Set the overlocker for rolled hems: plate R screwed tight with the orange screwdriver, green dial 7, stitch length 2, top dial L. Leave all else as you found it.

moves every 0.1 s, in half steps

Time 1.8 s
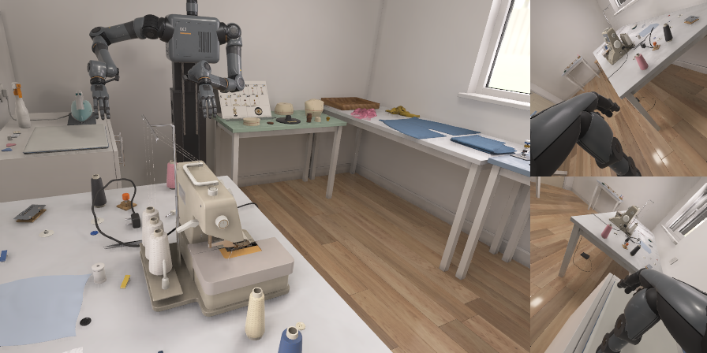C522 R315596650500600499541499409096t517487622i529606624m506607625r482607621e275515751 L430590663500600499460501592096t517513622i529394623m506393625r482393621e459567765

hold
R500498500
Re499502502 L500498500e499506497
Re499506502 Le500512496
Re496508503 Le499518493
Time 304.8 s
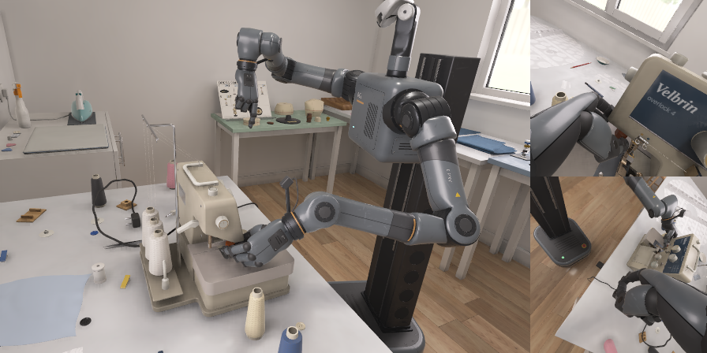C522 R485558535471583548526555421000t535577595i530610621m506540565r487538560e520530608 L487611413427552543541483590006t516470623i525440625m506455564r486457557e621600429

L495506496501538498500
L498506495500540500500
L498506495500540500500
L497506496501540498500
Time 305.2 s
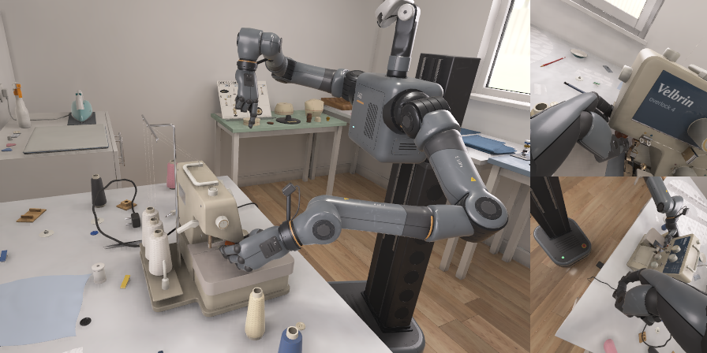C522 R485558535471583548526555421000t535577595i530610621m506540565r487538560e520530608 L487611412443552564567483573006t517470623i525440625m506455564r486457557e621584414

L495506496501538498500
L496504494499536497500
L497500496499522497500
L501496498501504498500
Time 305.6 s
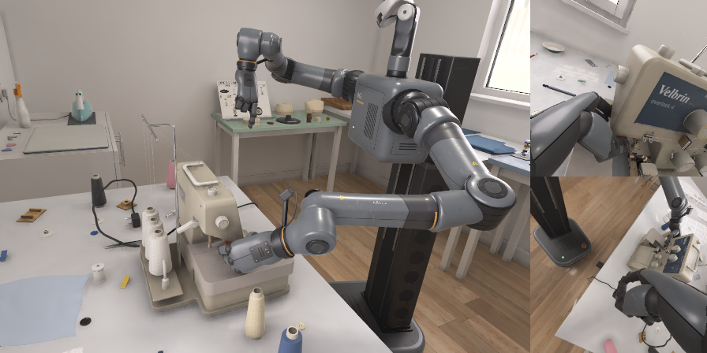C522 R485558535471583548526555421000t535577595i530610621m506540565r487538560e520530608 L487611412457553574579483558006t517470623i525440625m506455564r486457557e616571406

L503496499500484500500
L505496503498470499500
L505496507500464500500
L505498509501462503500
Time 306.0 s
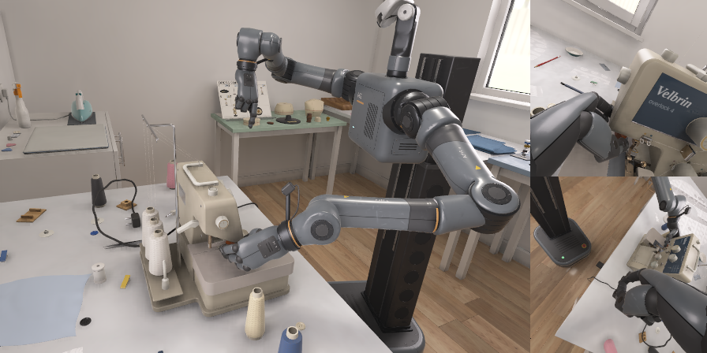C522 R485558534471583548526555421000t535577595i530610621m506540565r487538560e520530608 L487610412446553565568482571006t516470623i525440625m506455564r486457557e620574408

L503500504499462502500
L503500504500462500500
L502498505500462500500
L503500504499464502500
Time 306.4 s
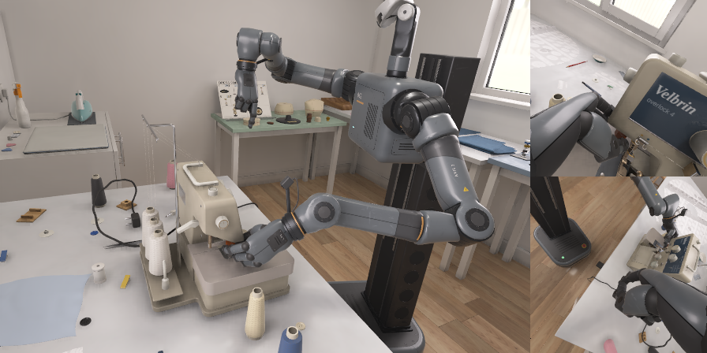C522 R485558534471583548526555421000t535577595i530610621m506540565r487538560e520530608 L487610413428552545542482589006t516470623i525440625m506455564r486457557e622593422

L501504503497478501500
L500508500500494500500
L497506496500514500500
L497506496500532500500
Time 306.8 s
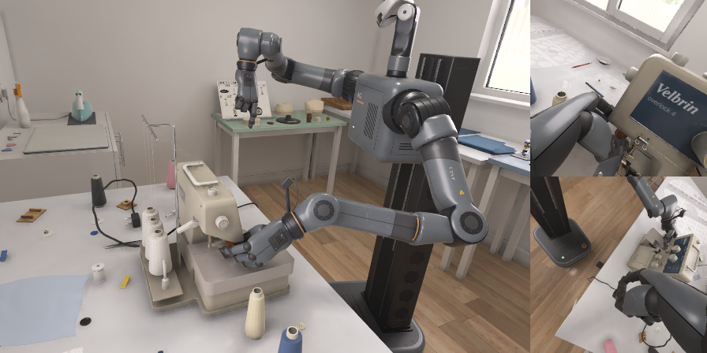C522 R485558535471583548526555421000t535577595i530610621m506540565r487538560e520530608 L487611413428552545543483589006t516470623i525440625m506455564r486457557e622597426

L495506496500540500500e506420423
L496506494501540498500
L498506495501540498500
L497506496499540497500
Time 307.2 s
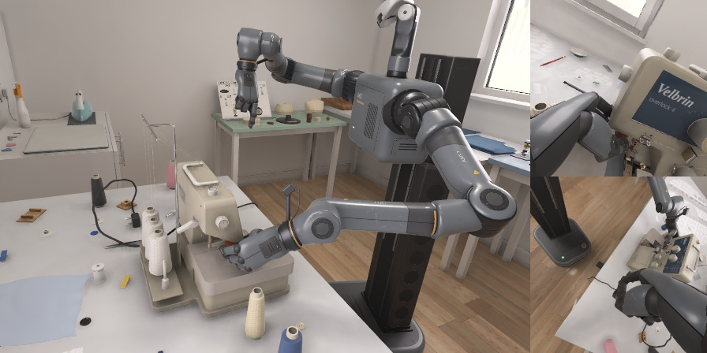C522 R485558534471583548526555421000t535577595i530610621m506540565r487538560e520530608 L487611413444552564567483572006t517470623i525440625m506455564r486457557e621578410

L496506494499536497500e464404451
L497506492499534497500e465452476
L499500497500524500500e478484491
L500496500500508500500
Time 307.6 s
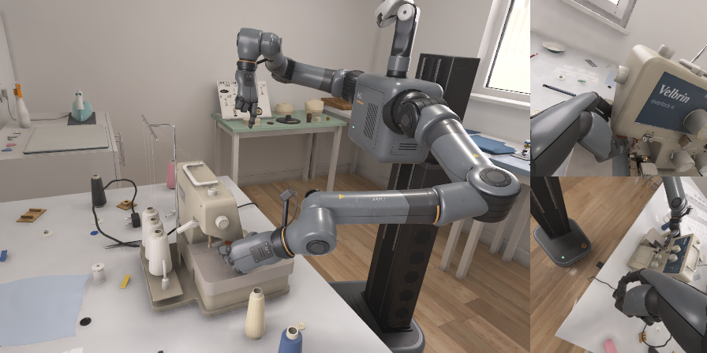C522 R485558535471583548526555421000t535577595i530610621m506540565r487538560e520530608 L487611412457552574579483558006t517470623i525440625m506455564r486457557e615565403

L501496498498488499500
L504496502500474500500
L506496510500470500500e533552523
L505498509500466500500
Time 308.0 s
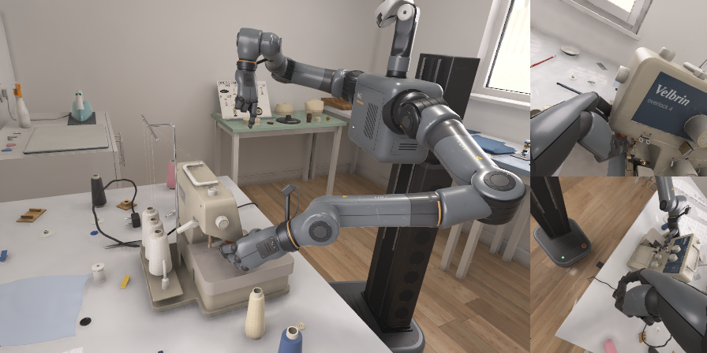C522 R485558535471583548526555421000t535577595i530610621m506540565r487538560e520530608 L487610413446553565568482571006t516470623i525440625m506455564r486457557e619567404

L504498502500462500500
L504500502499460502500
L503500504499460502500
L503500504499462502500
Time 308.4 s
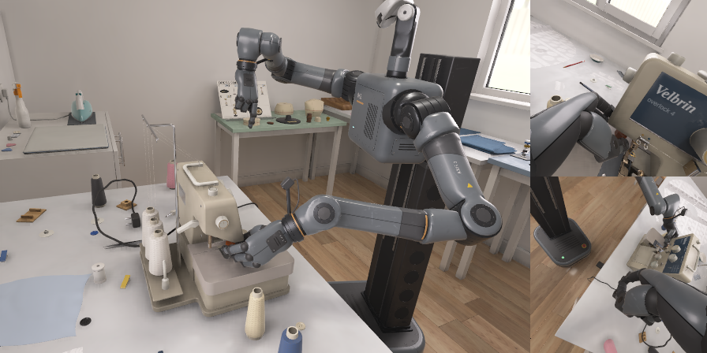C522 R485558534471583548526555421000t535577595i530610621m506540565r487538560e520530608 L487610412429553547545483588006t516470623i525440625m506455564r486457557e623589418

L500502504500470500500
L499508502
L498508499500506500500
L497506496500524500500
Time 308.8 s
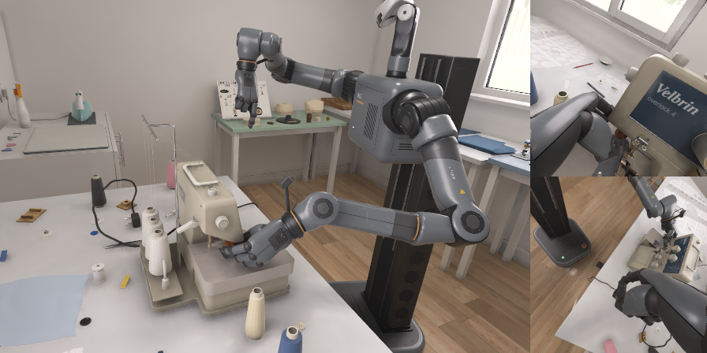C522 R485558535471583548526555421000t535577595i530610621m506540565r487538560e520530608 L487611413427552543540483590006t516470623i525440625m506455564r486457557e622596424

L497506496500536500500
L497506496500540500500e503408426
L498506495500530500500
L501504494501516498500
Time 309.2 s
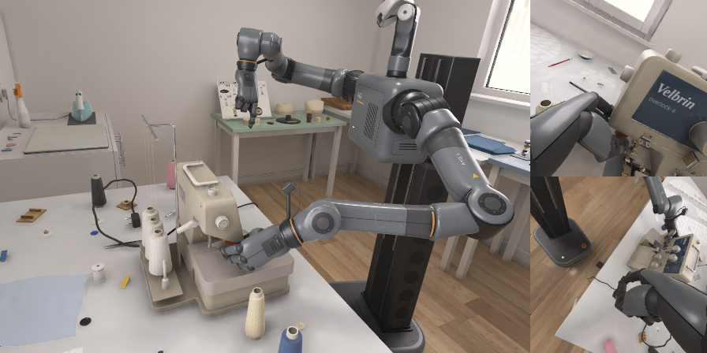C522 R485558534471583548526555421000t535577595i530610621m506540565r487538560e520530608 L487611412437552558559483579006t517470623i525440625m506455564r486457557e622581412

hold
Lt504478493
L500504500498500499500
hold
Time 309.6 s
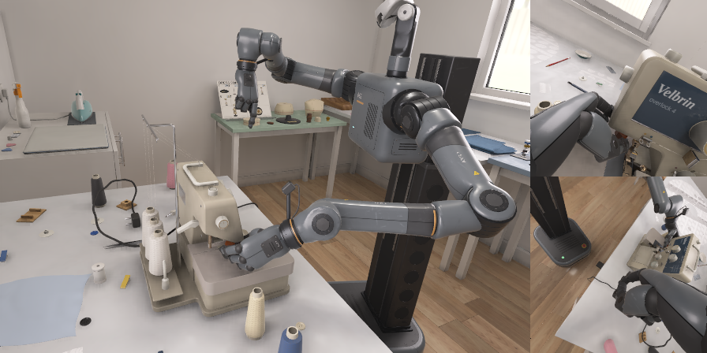C522 R485558535471583548526555421000t535577595i530610621m506540565r487538560e520530608 L487611412439552559561483578006t516471623i525440625m506455564r486457557e622579410

hold
hold
Le500514509
Le500536522
Le497552534
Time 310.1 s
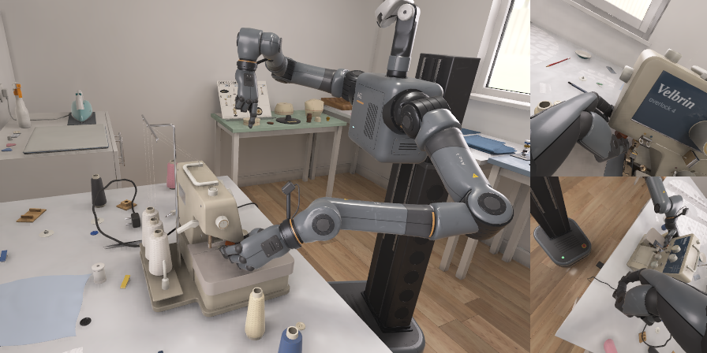C522 R485558535471583548526555421000t535577595i530610621m506540565r487538560e520530608 L487611412439552559561483578006t516471623i525440625m506455564r486457557e622582413

Le493558541
Le491558547
Le486556551
Le480554555
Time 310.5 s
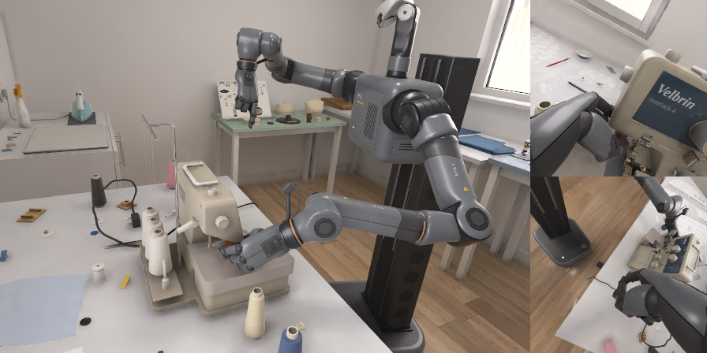C522 R485558535471583548526555421000t535577595i530610621m506540565r487538560e520530608 L487611412439552559561483578006t516471623i525440625m506455564r486457557e620594422

L500506500500506500500e479542543
L498506499501520498500e482504500
L497506496501534498500
L495506496500540500500
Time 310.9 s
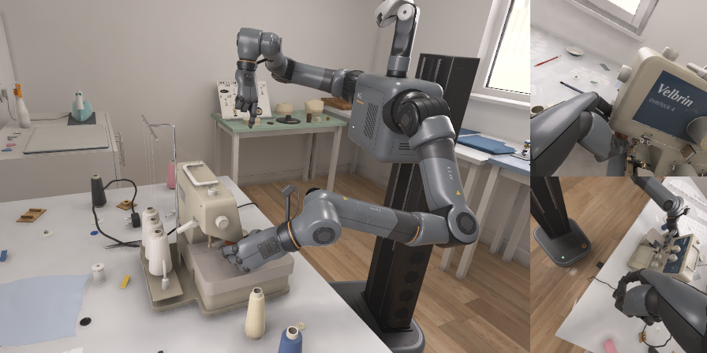C522 R485558535471583548526555421000t535577595i530610621m506540565r487538560e520530608 L487611412447552567570483569006t516471623i525440625m506455564r486457557e616596424

L497504496500534500500
L499498497
L501496498498500499500
L504496502498482499500
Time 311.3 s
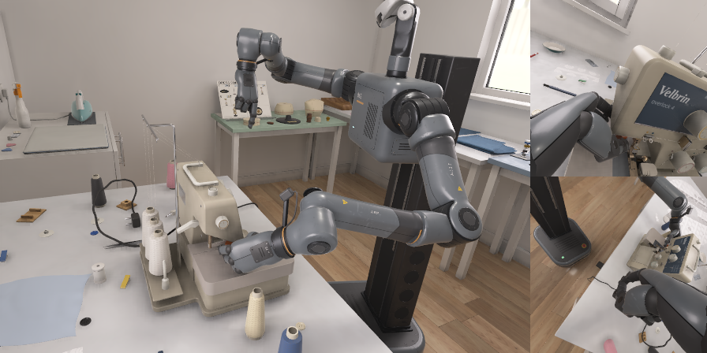C522 R484558534471583548526555421000t535577595i530610621m506540565r487538560e520530608 L487611412456553573579483559006t516471623i525440625m506455564r486457557e614592419

L505496504500468500500
L505496504500462500500
L505498504500462500500
L503500504500462500500
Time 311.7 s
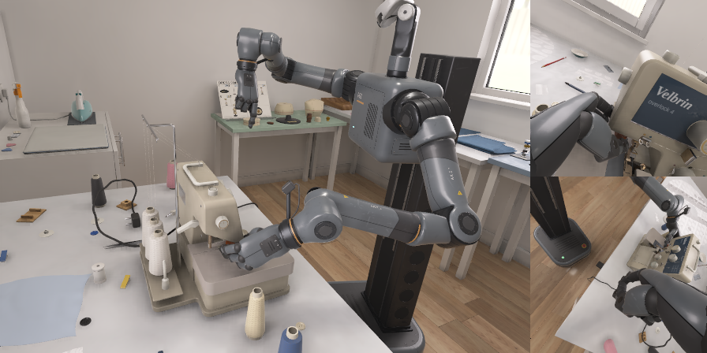C522 R485558534471583548526555421000t535577595i530610621m506540565r487538560e520530608 L487610412440553560561482577006t516471623i525440625m506455564r486457557e618598426

L503500504500464500500t506477492
L502500505499464502500
L502502505499466502500
L503506504498480499500
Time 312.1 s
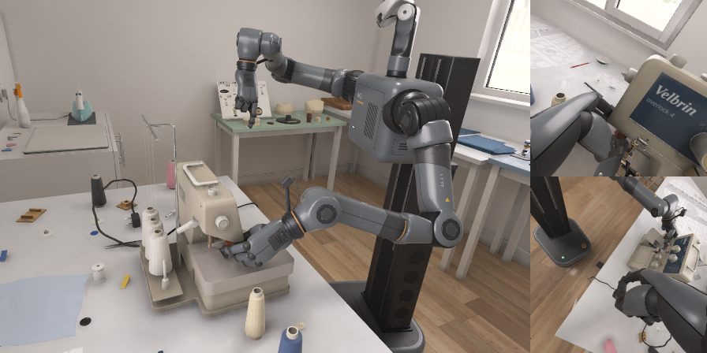C522 R485558534471583548526555421000t535577595i530610621m506540565r487538560e520530608 L487610412426552542539482591006t516470623i525440625m506455564r486457557e616607440

L499508502498498499500
L496508498500518500500
L497506496500534500500
L495506496501540498500
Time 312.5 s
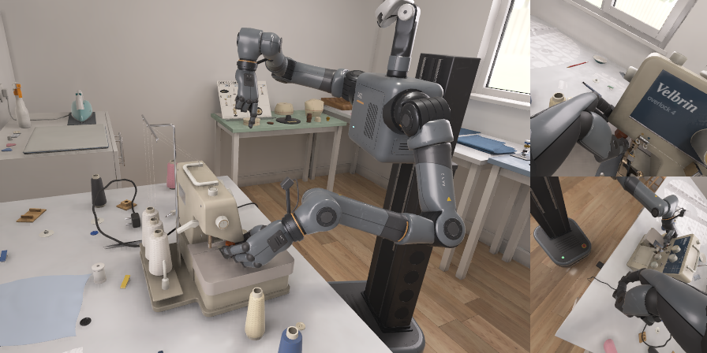C522 R485558534471583548526555421000t535577595i530610621m506540565r487538560e520530608 L487611413430552549547483586006t516470623i525440625m506455564r486457557e618604435

L496506494501540498500
L496506494500540500500
L496506494500540500500
L496506494501540498500
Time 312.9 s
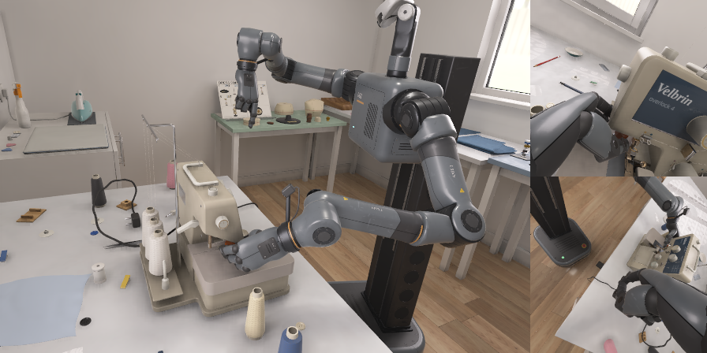C522 R485558535471583548526555421000t535577595i530610621m506540565r487538560e520530608 L487611412447552567570483569006t517470623i525440625m506455564r486457557e617593421

L495504496501534498500
L499498497
L501494498498500499500
L504496502498480499500
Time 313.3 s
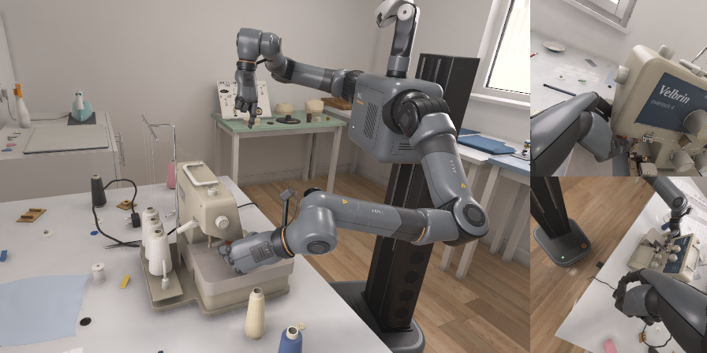C522 R485558534471583548526555421000t535577595i530610621m506540565r487538560e520530608 L487611412457552574579482558006t516470623i525440625m506455564r486457557e615589416

L505496503500468500500
L505498504500464500500
L502498505500464500500
L502500505499462502500
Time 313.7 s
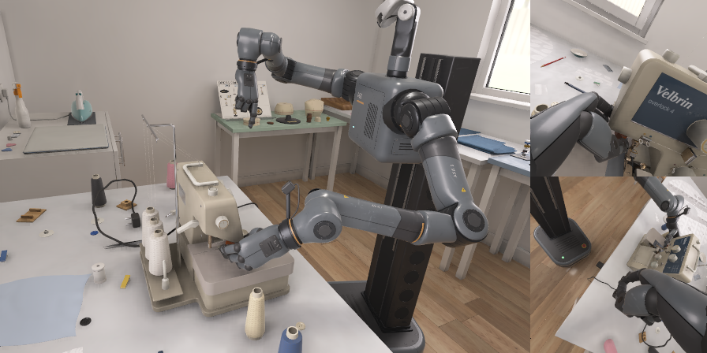C522 R485558534471583548526555421000t535577595i530610621m506540565r487538560e520530608 L487610412440553560562482577006t516470623i525440625m506455564r486457557e619595423

L503500504499462502500
L505500504500462500500
L504502506500466500500e488538557
L501506503500480500500
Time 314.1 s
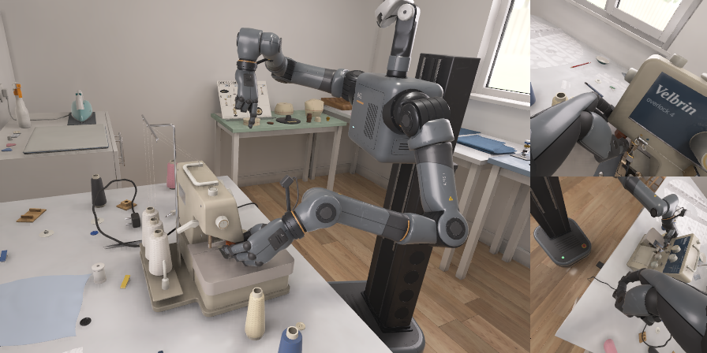C522 R485558534471583548526555421000t535577595i530610621m506540565r487538560e520530608 L488610412426552542539482591006t516470623i525440625m506455564r486457557e618605437

L498508499500498500500
L496506498500518500500
L497506496500534500500
L495506496500540500500
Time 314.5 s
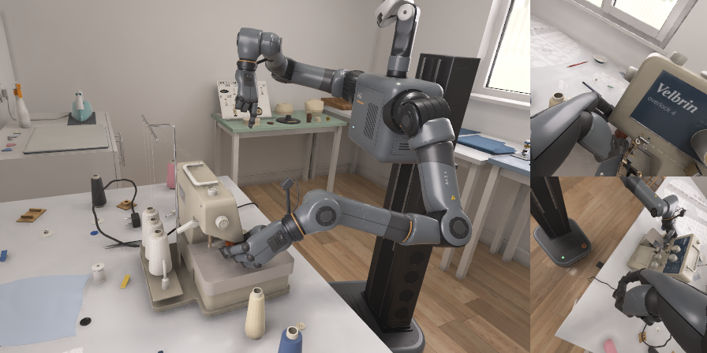C522 R485558534471583548526555421000t535577595i530610621m506540565r487538560e520530608 L487611413430552549548483586006t516470623i525440625m506455564r486457557e619602431

L496506494499540497500
L496506494499540497500
L496506494501540498500
L496506494500538500500
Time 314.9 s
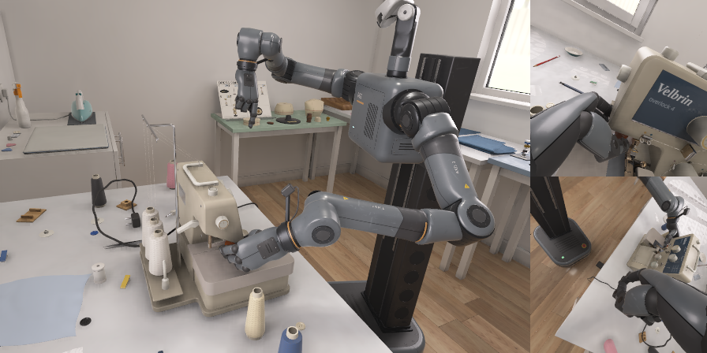C522 R485558535471583548526555421000t535577595i530610621m506540565r487538560e520530608 L487611412447552567570483569006t517470623i525440625m506455564r486457557e618589417

L498504495500534500500
L499498497
L504494497499500497500
L511494496498484499500
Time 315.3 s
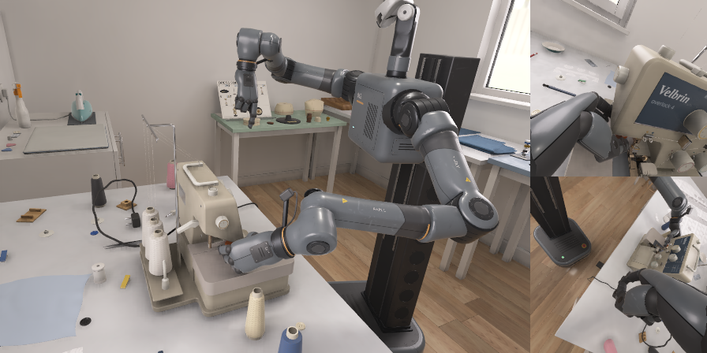C522 R484558534471583548526555421000t535577595i530610621m506540565r487538560e520530608 L487611412457553573579482559006t516470623i525440625m506455564r486457557e616584413

L520494494500476500500
L528496493500472500500
L529498492500470500500
L531498491500468500500
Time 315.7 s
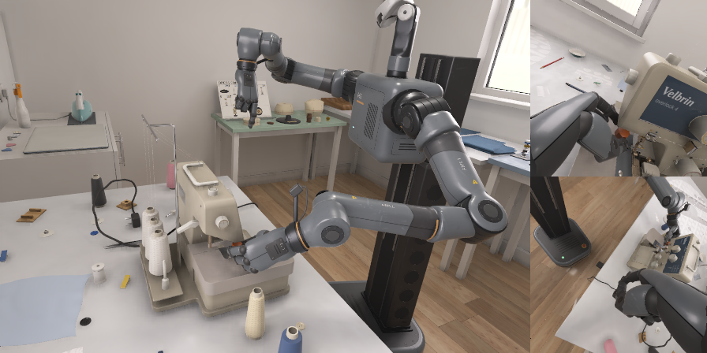C522 R485558534471583548526555421000t535577595i530610621m506540565r487538560e520530608 L492610410443553563565482574006t516470623i525440625m506455564r486457557e624587417

L531498491500468500500
L531498491499470502500
L527498491499474502500
L515500496500484500500
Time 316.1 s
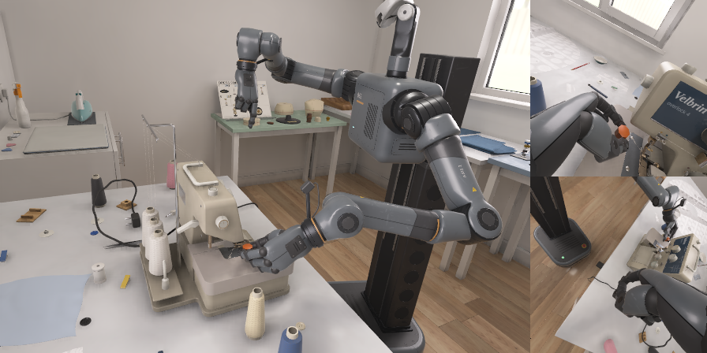C522 R485558534471583548526555421000t535577595i530610621m506540565r487538560e520530608 L498609407430553549548483586006t516470623i525440625m506455564r486457557e630596428

L503500499
hold
hold
hold
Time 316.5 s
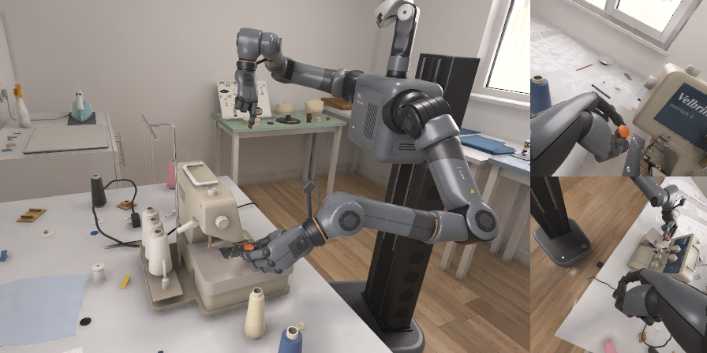C522 R485558534471583548526555421000t535577595i530610621m506540565r487538560e520530608 L498609407429553547546483587006t516470623i525440625m506455564r486457557e630597429

hold
hold
L488500506502494501500
L474500512504488500500
L468500516503486499500
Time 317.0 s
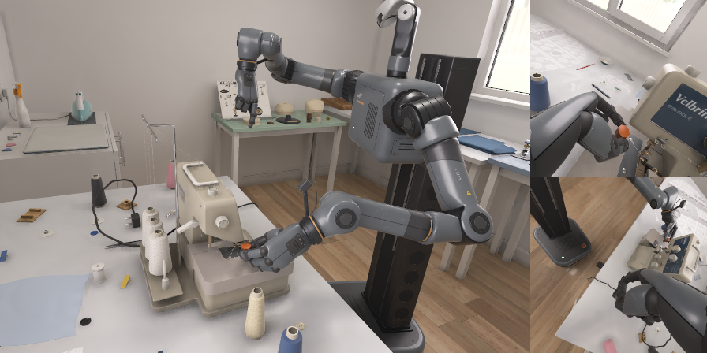C522 R485558534471583548526555421000t535577595i530610621m506540565r487538560e520530608 L496609408427552545542481589006t516470623i525440625m506455564r486457557e627599431

L468500516500486500500
L470502517
L472502516
L480502513
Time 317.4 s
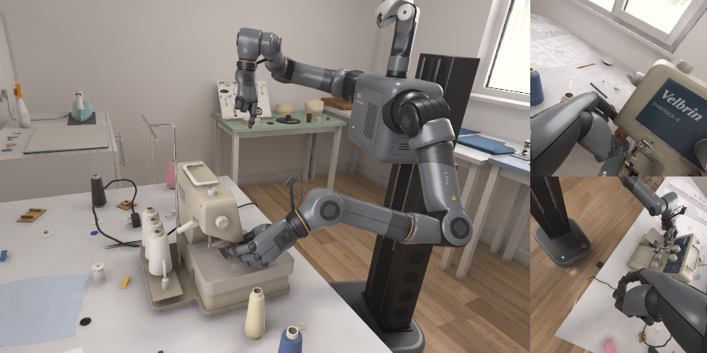C522 R485558535471583548526555421000t535577595i530610621m506540565r487538560e520530608 L489610411425552541537481591006t516470623i525440625m506455564r486457557e620604435

L489504508
L496506505
L499508502500502500500
L498508499500516500500
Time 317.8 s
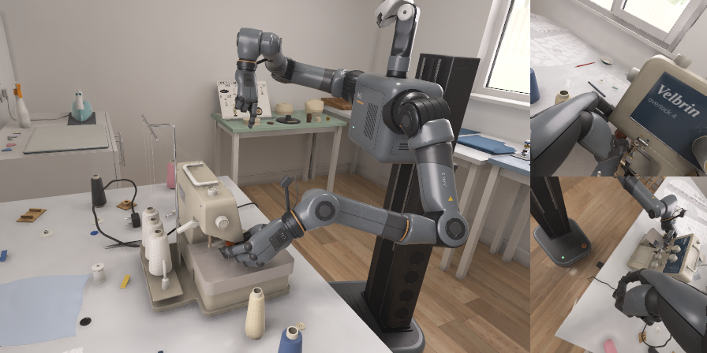C522 R485558534471583548526555421000t535577595i530610621m506540565r487538560e520530608 L487611412425552541537481591006t516470623i525440625m506455564r486457557e618605436

L497506496500532500500e513454435
L495506496501538498500
L496506494501540498500
L498506495501540498500
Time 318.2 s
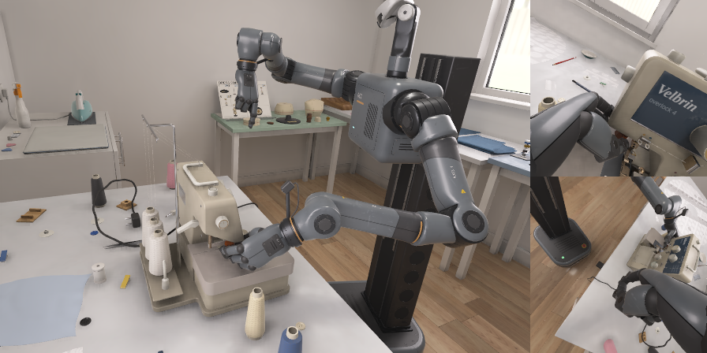C522 R485558534471583548526555421000t535577595i530610621m506540565r487538560e520530608 L487611412438552559559481579006t517470623i525440625m506455564r486457557e620593421

L497506496501542498500
L495506496501540498500
L495504496500538500500
L499500497
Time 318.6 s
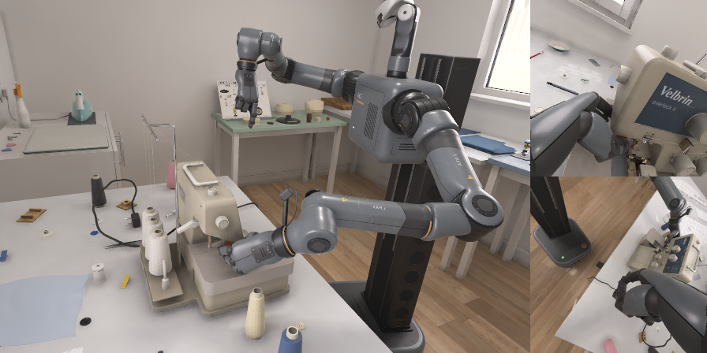C522 R485558535471583548526555421000t535577595i530610621m506540565r487538560e520530608 L486611412457552574579481559006t517470623i525440625m506455564r486457557e615581411

L500494500500504500500
L504496502499484497500
L505496503498468499500
L506498505500462500500
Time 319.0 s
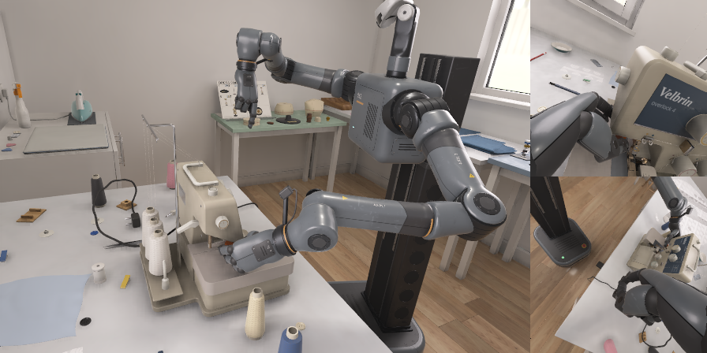C522 R485558534471583548526555421000t535577595i530610621m506540565r487538560e520530608 L487611412451553570573481566006t516470623i525440625m506455564r486457557e618581411

L506498505502462501500
L505500504500462500500
L503500504499460502500
L502498505499460502500
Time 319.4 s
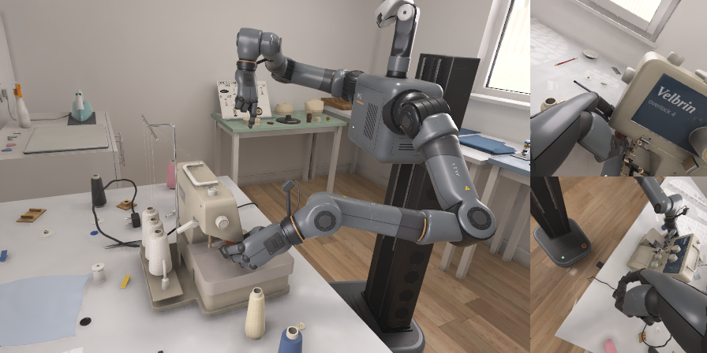C522 R485558534471583548526555421000t535577595i530610621m506540565r487538560e520530608 L487610412433552553552481583006t516470623i525440625m506455564r486457557e621594422

L502500505500462500500
L501504503500476500500
L499510502500494500500
L498508499500516500500
